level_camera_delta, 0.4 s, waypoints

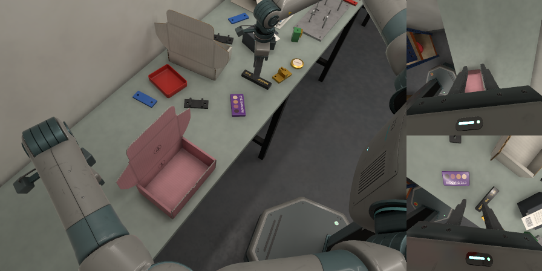R 216 896 832, 2 100 0, 11 0 99, 49. L -269 731 268, 0 100 0, -79 0 62, 40. Base. Camera 1825, 1 86 51, 100 -1 0

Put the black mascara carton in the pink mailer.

R528522558501558502500 L500500500 B500500500
